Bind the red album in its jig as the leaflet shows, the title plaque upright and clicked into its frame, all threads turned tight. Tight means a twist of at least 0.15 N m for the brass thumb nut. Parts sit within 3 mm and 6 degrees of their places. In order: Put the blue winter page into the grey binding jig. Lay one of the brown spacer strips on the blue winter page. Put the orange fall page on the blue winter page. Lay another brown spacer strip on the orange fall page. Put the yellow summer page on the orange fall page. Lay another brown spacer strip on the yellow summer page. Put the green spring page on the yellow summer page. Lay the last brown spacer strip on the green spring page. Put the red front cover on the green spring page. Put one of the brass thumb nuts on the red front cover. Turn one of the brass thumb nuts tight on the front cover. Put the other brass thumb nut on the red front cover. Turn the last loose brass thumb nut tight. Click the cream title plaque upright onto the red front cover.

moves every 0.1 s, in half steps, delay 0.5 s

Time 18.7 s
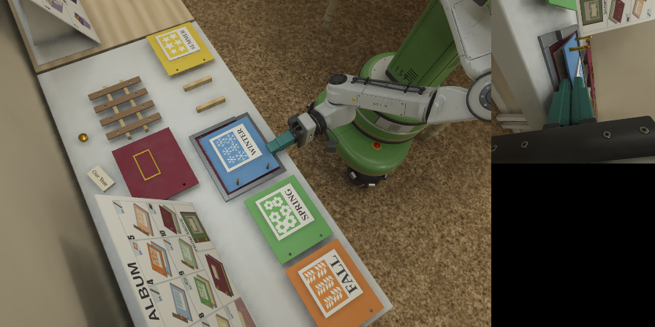C565 R526690347414519452483402490006e632623344

Re571568547
Re565574555
Re557572557
Re548570560
Re540568562
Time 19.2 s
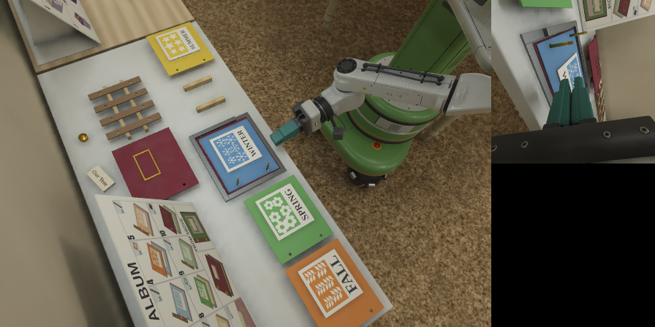C565 R528683350417533454469406487006e637615343

Re534566563
Re526562563
Re519560563
R500498500e513556563
Re509554562
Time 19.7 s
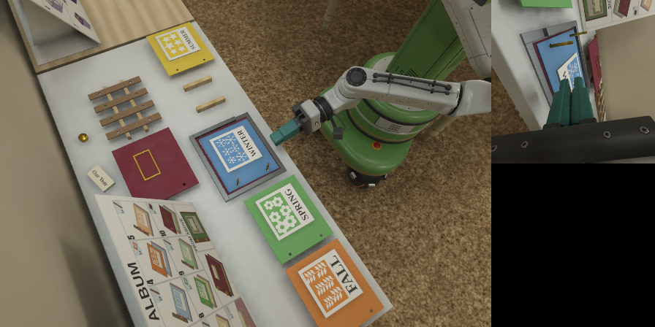C565 R527683350418533454470406487006e652633357

Re504552561
Re499550558
R489492505495504497528e489536536
R467476517486512487500e471518493
R449468525478516479500e452502455
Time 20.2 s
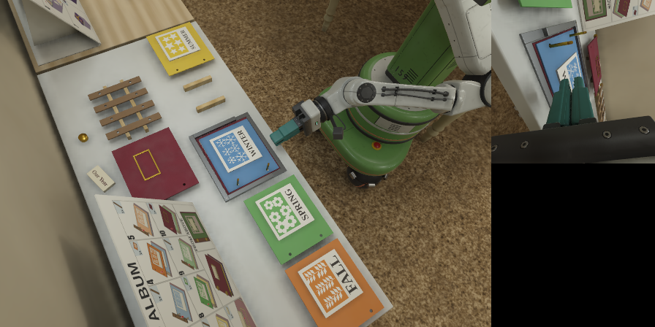C565 R527683350418533454470406487006e659650374

R438472525475518478500e439494436
R431482521475520478500e427490431
R426490516475520478500
R420496512473518478500
R418500510473518478500
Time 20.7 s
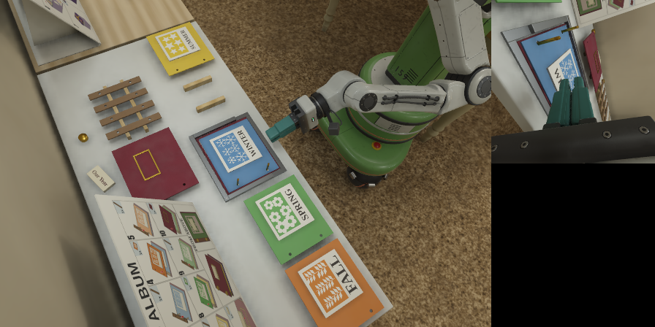C565 R523680352417535456463407495010e657660383

R418504510475518478500
R417504508475518478500
R415504509475518478500
R416502511475518478500
R418502510473520478500
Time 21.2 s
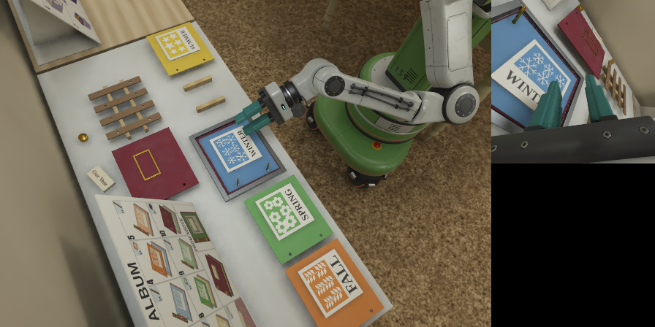C565 R503676357418542462447419525034e637657365

R417502508473520478500
R417504508475518478500e392448486
R415504509475518478500e393450496
R417502508475518478500
R417502508475520478500
